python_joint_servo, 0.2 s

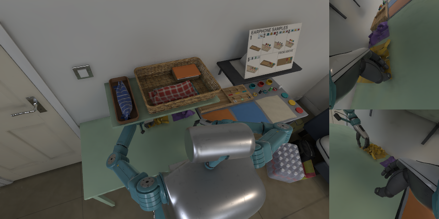R joints 49 77 -66 138 37 -41 65, 401 -193 97, -2 34 -94, 96 27 7, 44, tips 15 17 124, 21 76 126, 4 77 125. L joints 58 27 -53 74 72 -59 -36, 581 107 15, 2 -3 -100, -42 91 -3, 13, tips 16 -34 124, 21 -62 126, 4 -62 125. Torso joints 236. Base. Camera -13 260 1095, 53 -24 -81, -33 -94 6
right.servo_j([0.854, 1.335, -1.150, 2.412, 0.639, -0.717, 1.142])
right.gripper.move(0.044)
right.move_thumb(0.015, 0.017, 0.124)
right.move_index(0.021, 0.076, 0.126)
right.move_middle(0.004, 0.077, 0.125)
left.servo_j([1.018, 0.463, -0.928, 1.296, 1.259, -1.022, -0.633])
left.gripper.move(0.013)
left.move_thumb(0.016, -0.034, 0.124)
left.move_index(0.021, -0.062, 0.126)
left.move_middle(0.004, -0.062, 0.125)
torso.move(0.236)
base.move(0.000, 0.000, 0.000)

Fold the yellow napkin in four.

right.servo_j([0.855, 1.331, -1.150, 2.411, 0.639, -0.721, 1.142])
right.move_thumb(0.015, 0.018, 0.124)
left.servo_j([0.995, 0.514, -0.912, 1.327, 1.296, -1.039, -0.676])
left.gripper.move(0.016)
left.move_thumb(0.015, -0.030, 0.125)
